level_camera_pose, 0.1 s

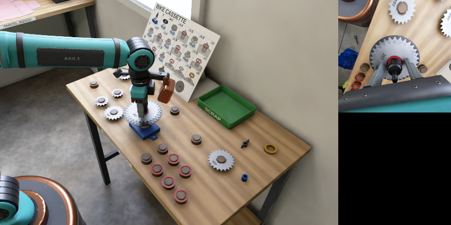R -91 681 744, 0 100 0, 14 0 99, 55. Base. Camera 789, 0 69 73, 100 0 0
R477670436500600500514500599055 B500500500

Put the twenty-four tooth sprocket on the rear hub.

R477664438
